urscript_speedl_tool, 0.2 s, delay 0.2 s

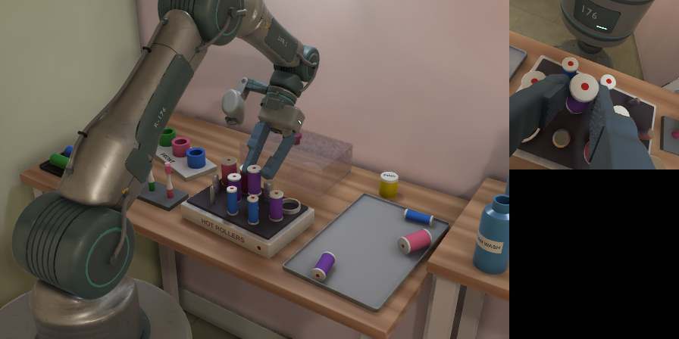R -18 647 1105, -40 71 -59, -85 -4 52, 27. Base. Camera 780, -1 51 86, 100 2 0

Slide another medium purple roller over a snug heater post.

speedl(in_tool([-0.055, -0.003, 0.050, 0.00, 0.00, 0.00]), a=5)
rq_move(254)
set_base([0.000, 0.000, 0.00])
